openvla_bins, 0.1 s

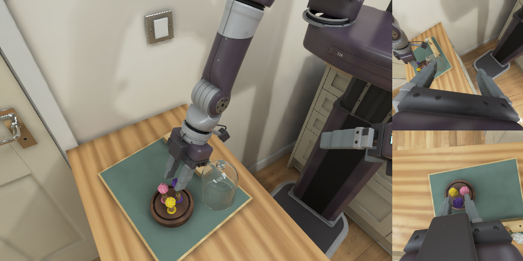R -50 118 614, -36 84 41, -65 -54 54, 34. L 279 31 458, -28 7 96, 93 25 25, 94. Camera 651, -1 -70 -71

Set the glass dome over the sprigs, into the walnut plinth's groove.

131 119 120 129 128 127 91 128 128 128 128 128 128 255
